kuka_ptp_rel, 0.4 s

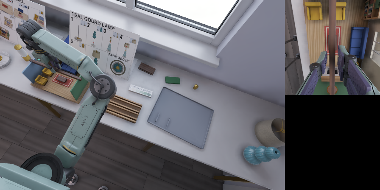R joints 13 107 -81 92 -73 98 -9, 654 301 159, 0 -1 -100, 100 1 0, 21. Torso joints 579. Base. Camera 322 -220 911, 44 4 -90, 34 -93 12

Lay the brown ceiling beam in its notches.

PTP_REL {A1 -1.26, A2 3.86, A3 3.05, A4 -4.72, A5 3.28, A6 4.19, A7 -1.61}
